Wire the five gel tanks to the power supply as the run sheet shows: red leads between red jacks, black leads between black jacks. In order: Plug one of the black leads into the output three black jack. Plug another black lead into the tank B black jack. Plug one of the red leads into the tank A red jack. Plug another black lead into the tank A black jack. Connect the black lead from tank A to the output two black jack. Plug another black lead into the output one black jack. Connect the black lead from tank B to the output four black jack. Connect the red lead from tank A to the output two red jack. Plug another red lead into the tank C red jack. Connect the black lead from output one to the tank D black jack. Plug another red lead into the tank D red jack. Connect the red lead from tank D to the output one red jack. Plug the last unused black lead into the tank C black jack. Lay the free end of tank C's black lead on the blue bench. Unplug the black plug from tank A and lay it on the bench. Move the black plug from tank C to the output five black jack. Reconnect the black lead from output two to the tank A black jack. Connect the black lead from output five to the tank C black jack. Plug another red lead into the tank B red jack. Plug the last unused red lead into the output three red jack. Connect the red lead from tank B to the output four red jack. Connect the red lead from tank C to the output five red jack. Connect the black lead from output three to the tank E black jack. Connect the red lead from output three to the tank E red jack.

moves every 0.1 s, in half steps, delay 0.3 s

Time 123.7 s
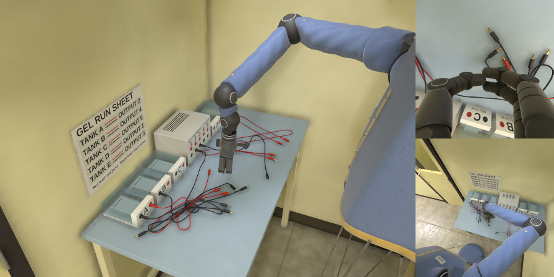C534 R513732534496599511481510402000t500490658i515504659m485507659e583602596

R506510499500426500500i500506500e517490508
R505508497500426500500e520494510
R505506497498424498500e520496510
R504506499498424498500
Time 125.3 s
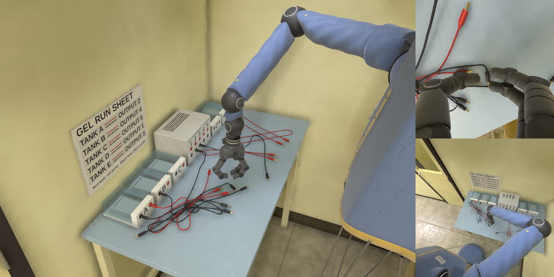C534 R517744534494600498592506539017t500480659i515519660m485519660e586595598

hold
R501498496502500500500
hold
hold
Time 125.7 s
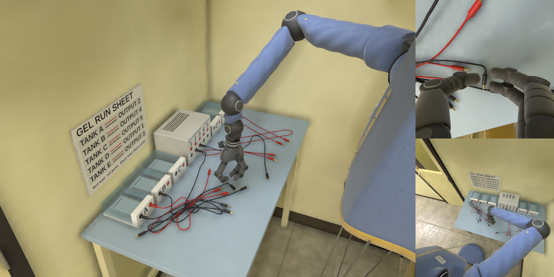C534 R517747534495600496583506555017t500480659i515519660m485519660e587600598

hold
hold
hold
R503496496
hold
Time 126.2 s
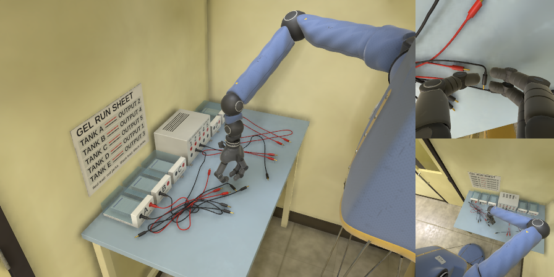C534 R517747534495600497583506555017t500480659i515519660m485519660e587600598

hold
hold
R501516496
R501536494
R501538494500502500500
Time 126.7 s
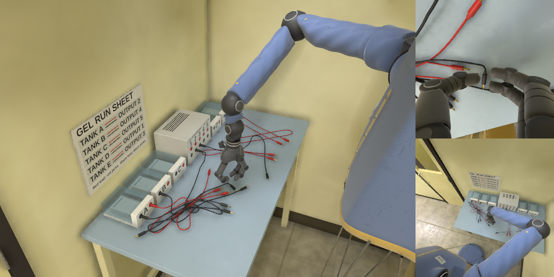C534 R517747534495600497583506555017t500480659i515519660m485519660e587600598

R501526496
R503514496
hold
hold
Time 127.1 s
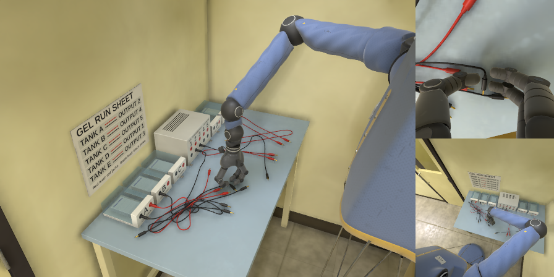C534 R517754534495600497584506555017t500480659i515519660m485519660e586604597

hold
hold
Rt500506500i500495500m500495500
hold
Rt500505500i500495500m500495500
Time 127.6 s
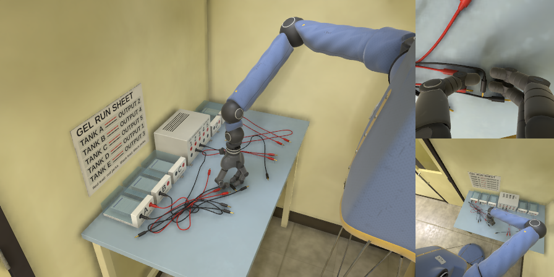C534 R517755534495600497584506555017t500480659i515519660m485519660e586606597

Rt500504500i500495500m500495500
Ri500495500m500494500
Rt500498499i500495500m500500499
Rt500500499i500500499m500498499
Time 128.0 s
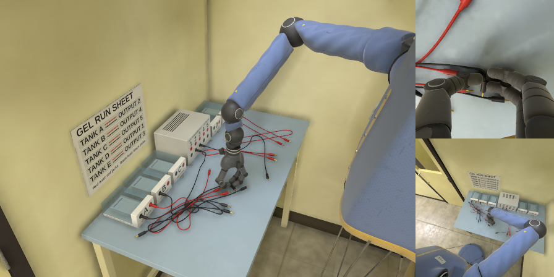C534 R517755534495600497584506555006t500485659i515514660m485514661e586606597

Rt500503498i500499499m500496498
Rt500506498i500498499m500495498
Rt500506497i500497499m500494498
R501488496
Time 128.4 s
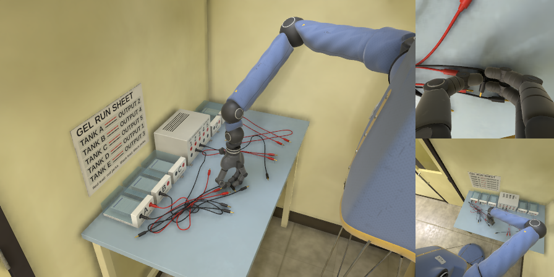C534 R517755534495600497584506555003t500485659i515510659m485512660e586605597

R501474496t500506497i500497499
R500464498m500494497
R502458498
R500464498500500500500
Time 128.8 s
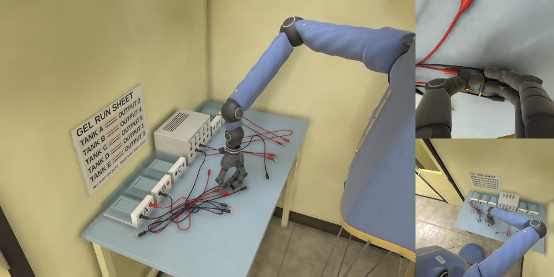C534 R517754533495600497584506555001t500487659i515509659m485511661e586605597

hold
R503496496
hold
hold
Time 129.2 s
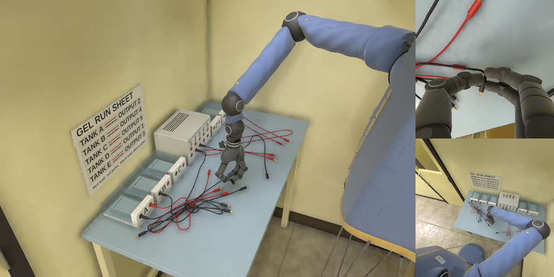C534 R517746534494600497584506555000t500487659i515508659m485511661e588600599

hold
hold
R493490507500526500500e502498500
R485482515500554500500
